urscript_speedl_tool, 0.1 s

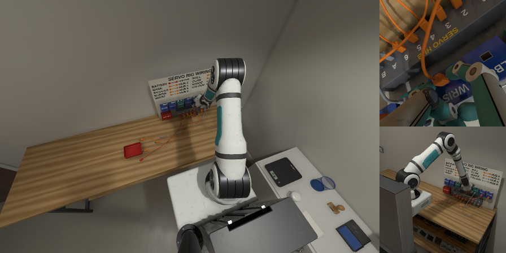R 62 783 777, -23 76 61, -25 -65 71, 36, tips 0 28 100, 20 -6 147, 16 20 108, -15 18 106, -17 -6 147. Camera 950, 0 83 56, 100 0 0

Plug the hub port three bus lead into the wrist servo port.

speedl(in_tool([0.002, -0.037, -0.028, -0.04, -0.08, -0.07]), a=5)
rq_move(197)
set_thumb([0.000, 0.000, 0.000])
set_index([0.000, 0.000, 0.000])
set_middle([0.000, 0.000, 0.000])
set_ring([0.000, 0.000, 0.000])
set_little([0.000, 0.000, 0.000])
